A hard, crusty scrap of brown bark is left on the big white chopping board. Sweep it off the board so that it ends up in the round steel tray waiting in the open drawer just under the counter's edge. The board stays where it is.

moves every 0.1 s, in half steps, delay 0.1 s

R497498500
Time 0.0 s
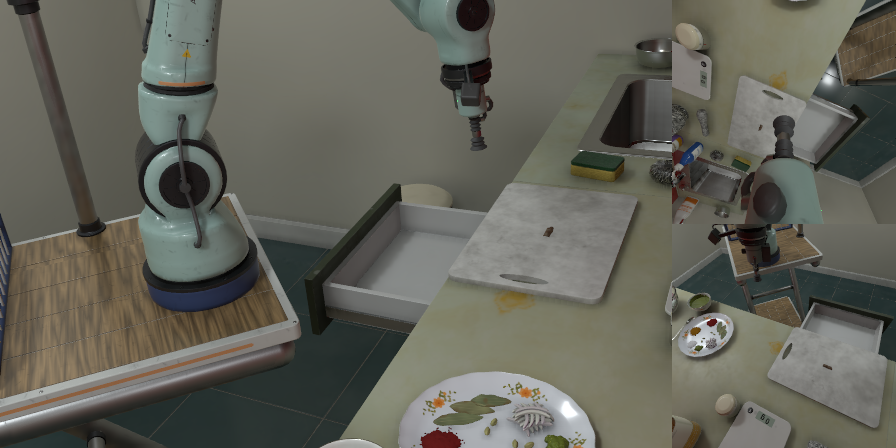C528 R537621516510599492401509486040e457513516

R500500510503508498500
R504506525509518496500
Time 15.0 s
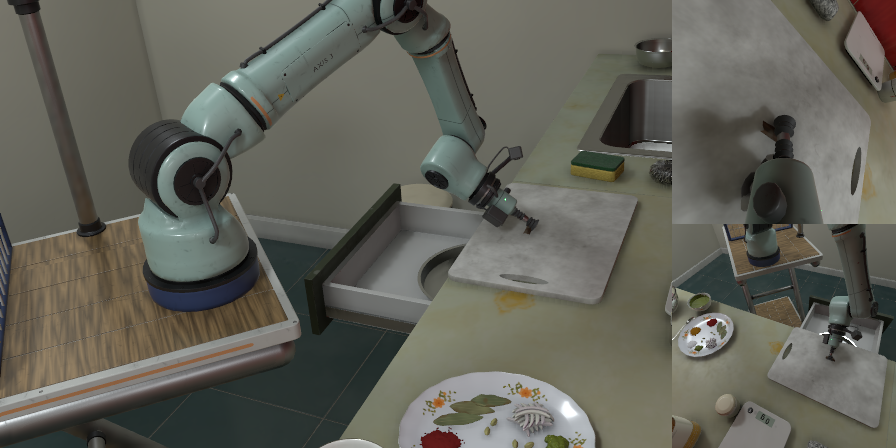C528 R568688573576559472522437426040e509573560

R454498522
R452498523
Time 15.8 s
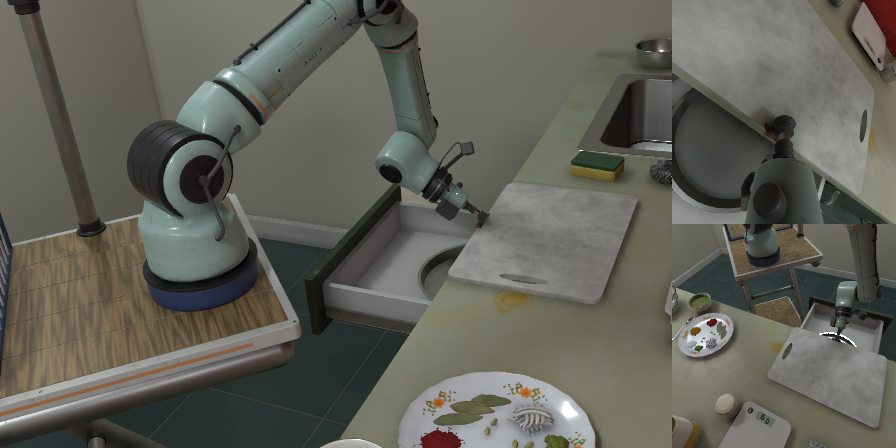C528 R546687585576559472522437426040e500571571

R440498530505500516500
R429496535509500526500
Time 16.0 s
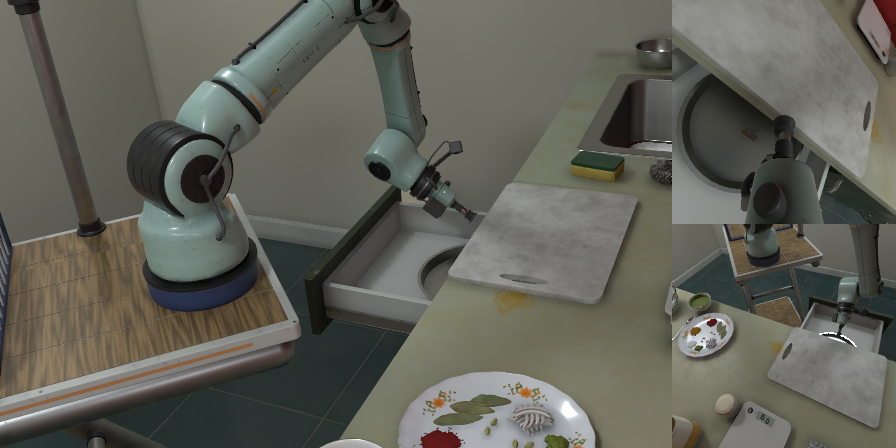C528 R542688587573562473525438425040e500570571

R422496539511500532500
R425496536510500530500
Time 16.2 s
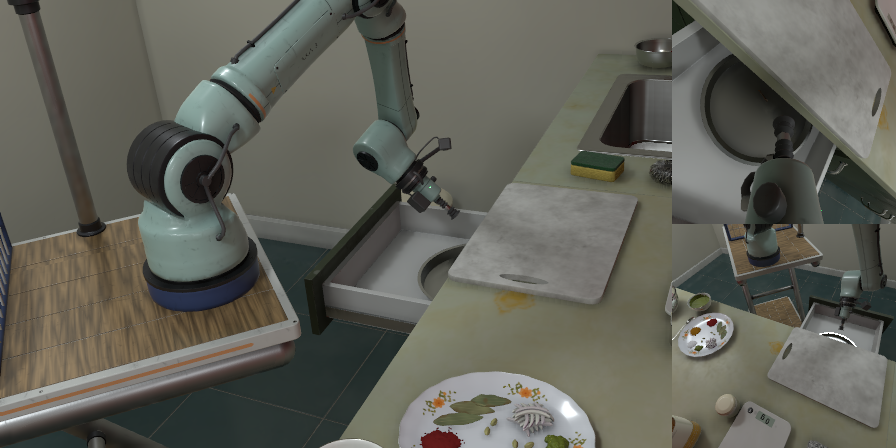C528 R531687593564573476533446422040e499566569

R434496535510500527500
R444496529510500523500
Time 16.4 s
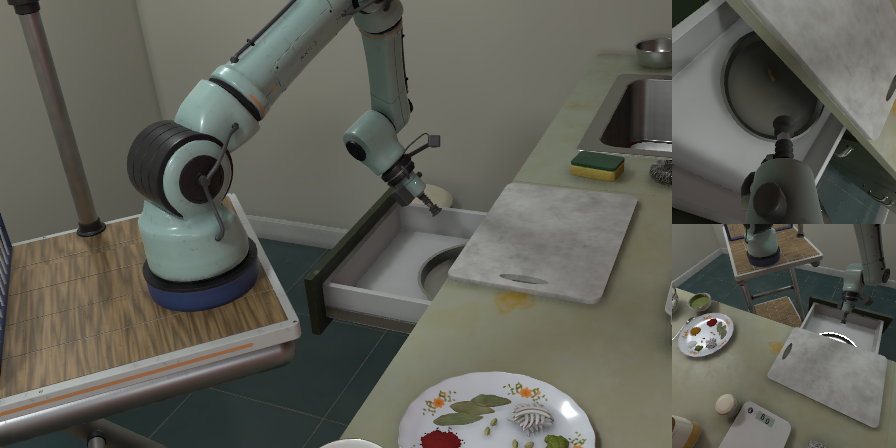C528 R525687596558578478537451421040e499565568

R456498521508502517500
R468498514505500514500
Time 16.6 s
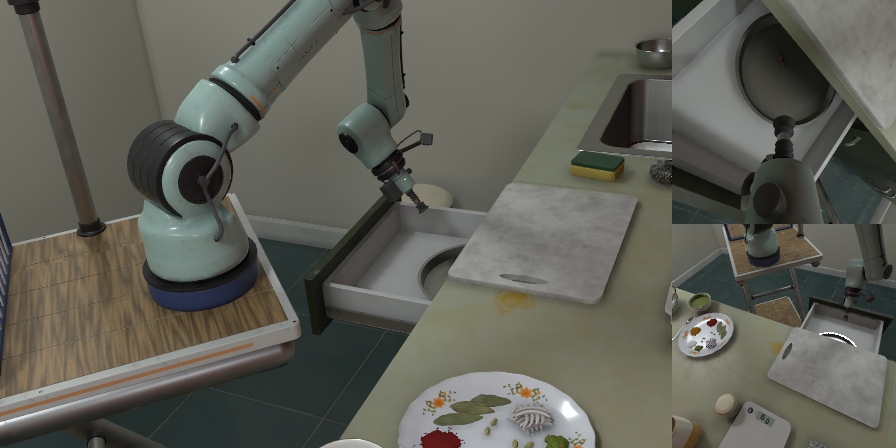C528 R520687599552583481540457419040e499564567

R477498510503500508500
R488496504501500504500
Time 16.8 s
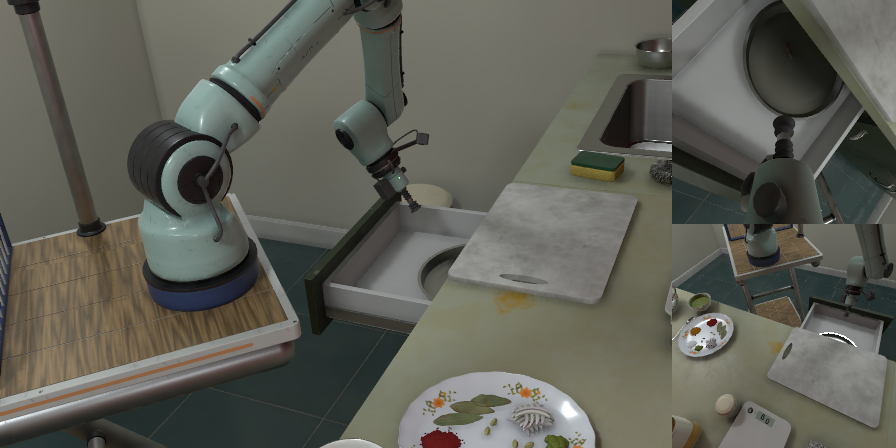C528 R516687601548586482542460418040e499563566

hold
hold
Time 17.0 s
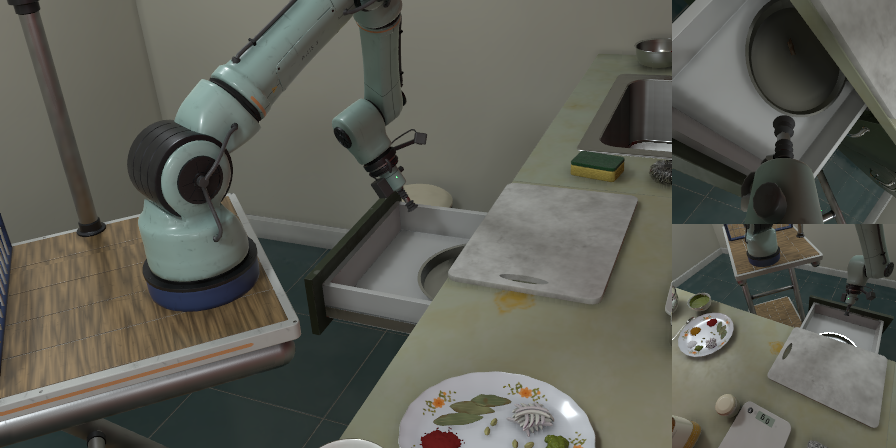C528 R516687601547587482542460419040e500563566

hold
hold
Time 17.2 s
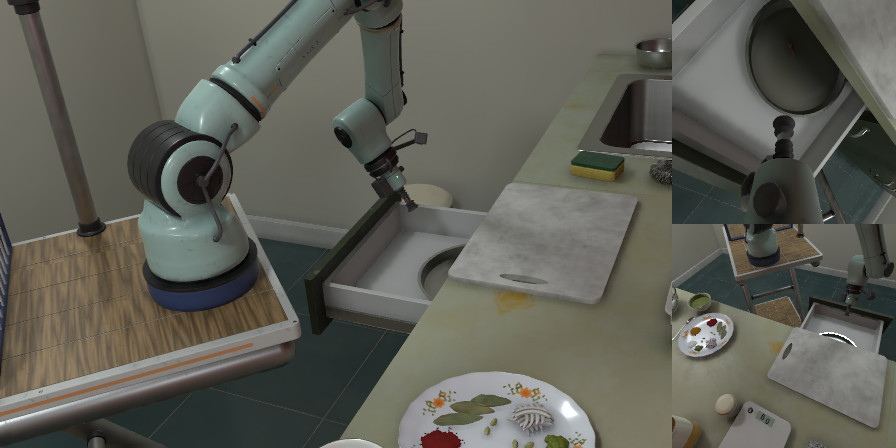C528 R516687601547587482543460419040e500563566

hold
hold
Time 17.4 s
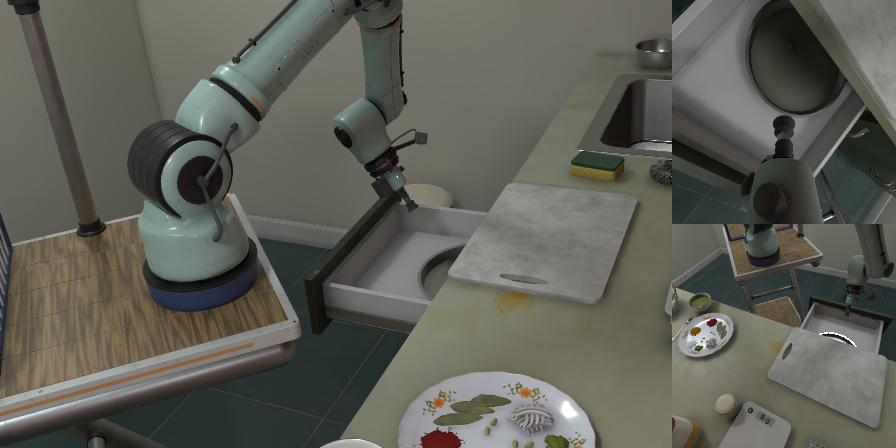C528 R516687601547587482543460419040e500563565

R497518502
R494540509
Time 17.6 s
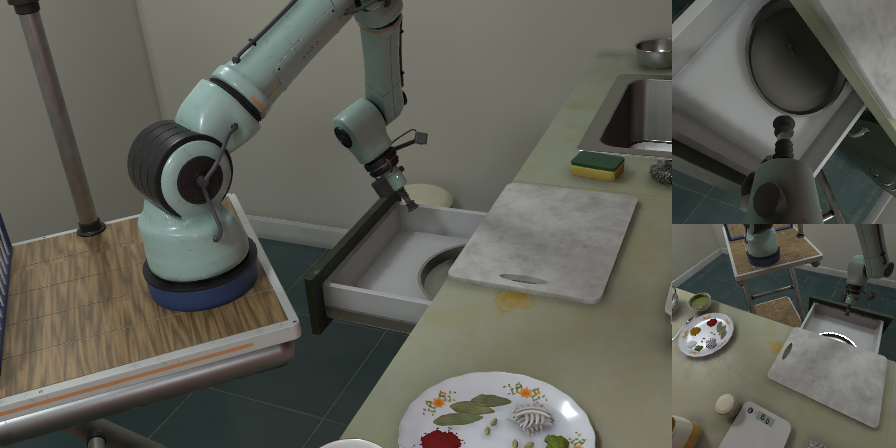C528 R516687601547587482542460419040e500563565

R494562515
R493580518
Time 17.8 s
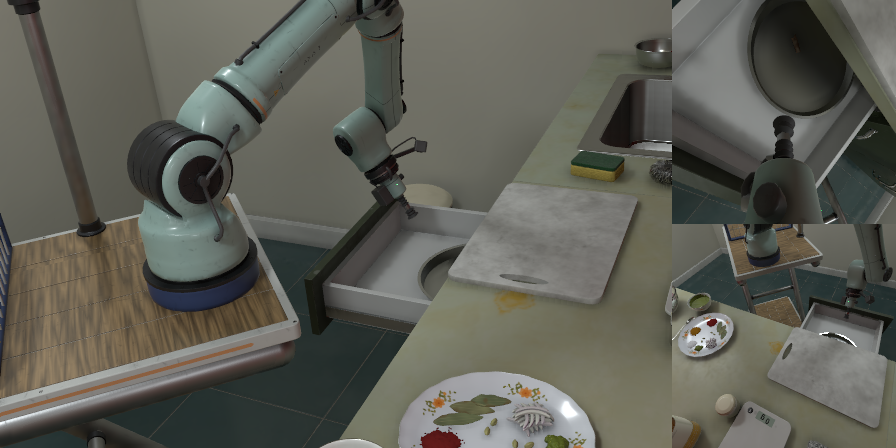C528 R516693602547587482542460419040e500567568

R492590516
R494592512502500499500
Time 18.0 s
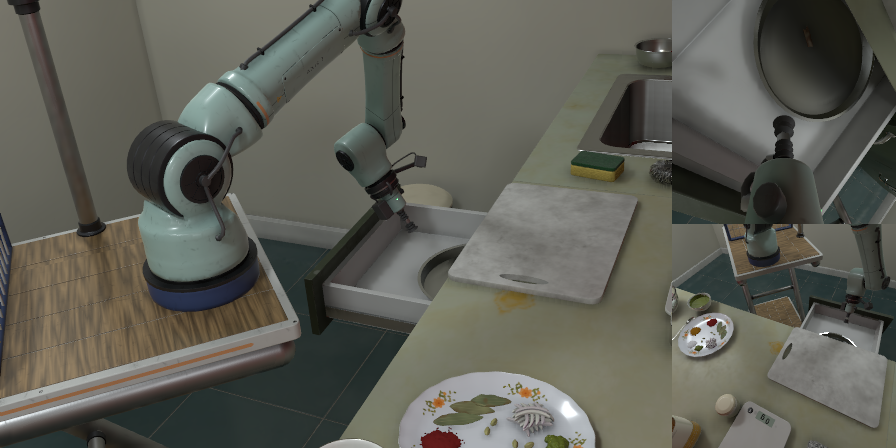C528 R515703604547587482543460419040e501575573

R499578506
R505558496
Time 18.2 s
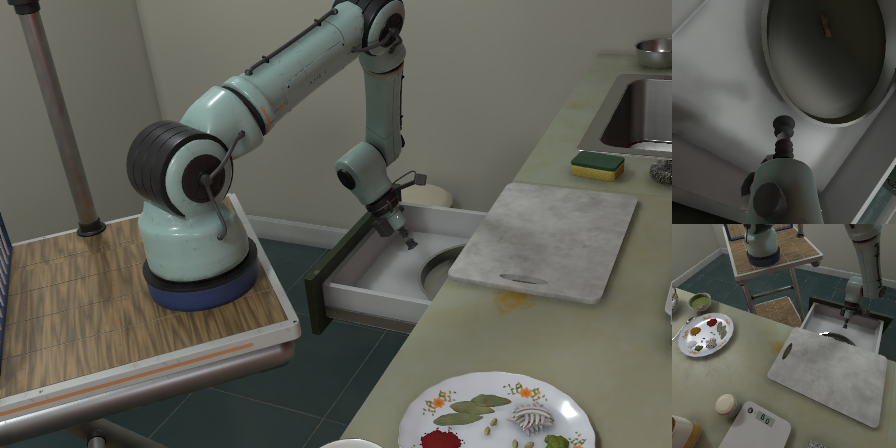C528 R515714605547587482542460418040e501584577

R513534490
R519516486
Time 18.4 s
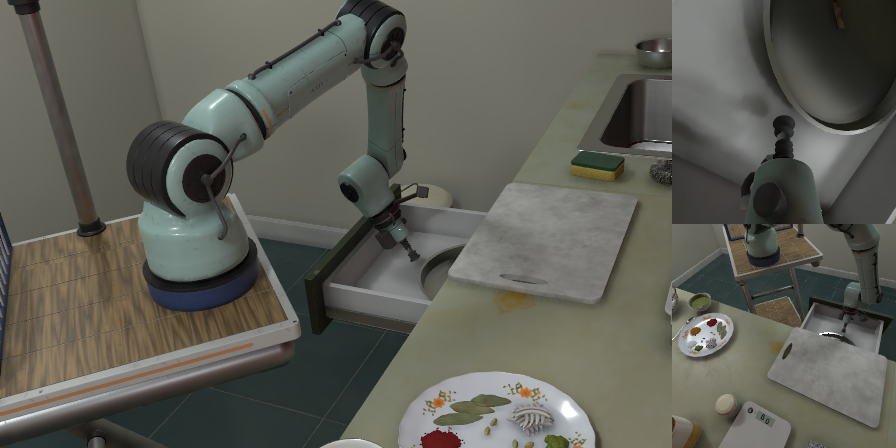C528 R516719605547586482542460419040e502591579

R524504485500500497500
R525498484498500494500
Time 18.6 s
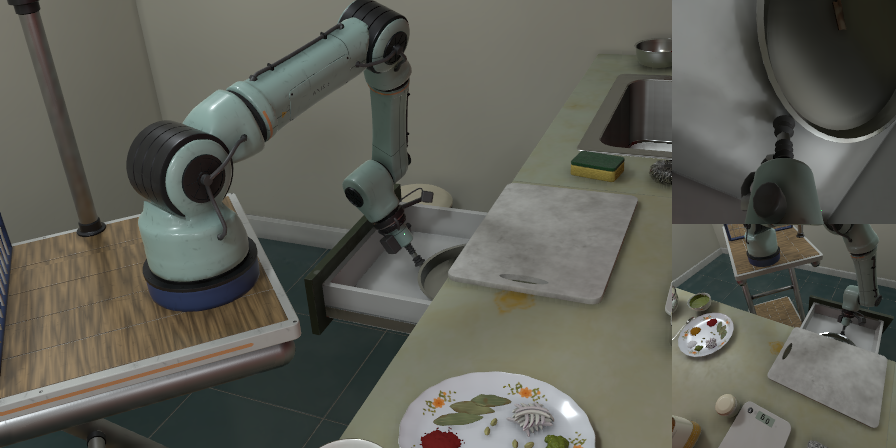C528 R518721603547586482542460418040e503592578

R528496481496500491500
R532498479495500486500
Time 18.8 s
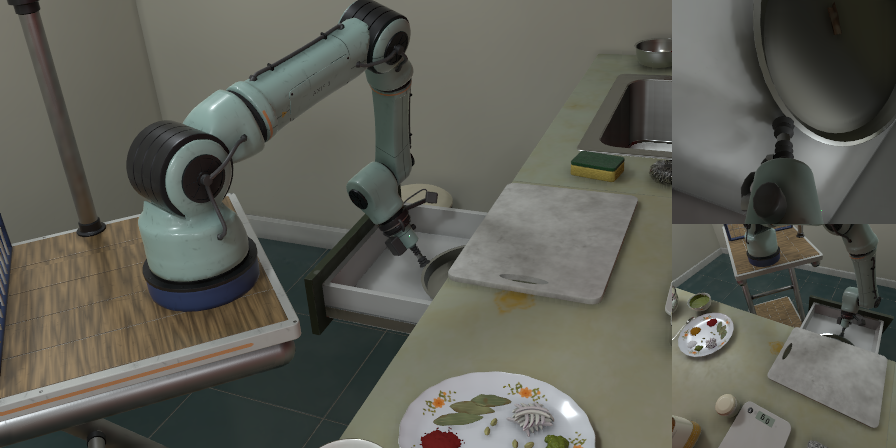C528 R522721601550584481541457419040e503593578

R536498475495500484500
R541498472494500482500
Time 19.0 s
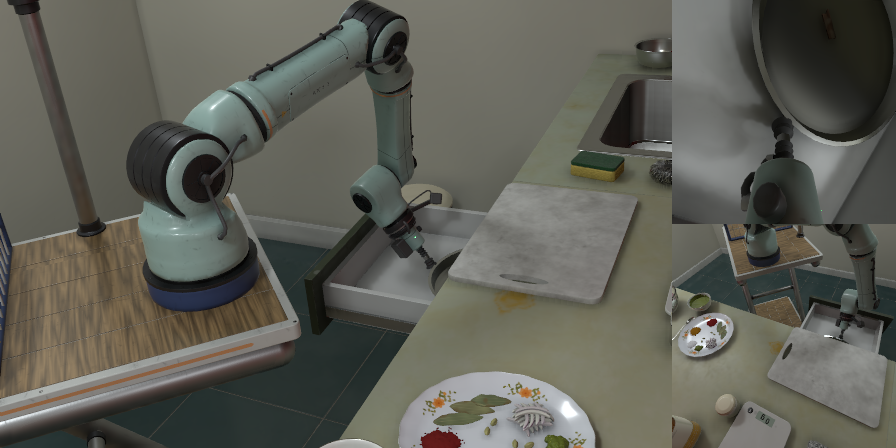C528 R525721599554582480539454420040e503593579

R543496470493500480500
R543496470493500480500
